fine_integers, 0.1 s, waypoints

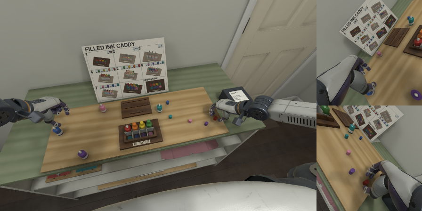R 440 -390 839, 6 3 -100, 91 42 6, 30, tips 15 25 124, 24 69 125, 6 69 125, -10 41 66, -21 39 59. L 501 292 964, 0 0 -100, -91 42 0, 24, tips 15 -19 124, 15 -74 126, 6 -43 74, -10 -40 66, -22 -40 59. Base. Camera 122 -16 1448, 59 -13 -80, -22 -98 0
44043,-38968,83919,16758,26198,869,2953,1515,2464,12413,2415,6920,12487,637,6913,12540,-1033,4067,6627,-2120,3937,5916,50140,29185,96434,16865,-26484,7,2441,1497,-1943,12405,1508,-7441,12556,629,-4328,7402,-977,-4030,6618,-2157,-3953,5915,0,0,0

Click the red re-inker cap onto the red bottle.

44043,-38968,82919,16641,26182,856,2932,1527,2445,12415,2414,6927,12485,632,6886,12539,-1037,4068,6644,-2152,3936,5844,50187,29144,96465,16980,-26408,4,2370,1506,-1930,12406,1503,-7424,12553,625,-4360,7364,-979,-4023,6600,-2168,-3965,5920,1,72,3
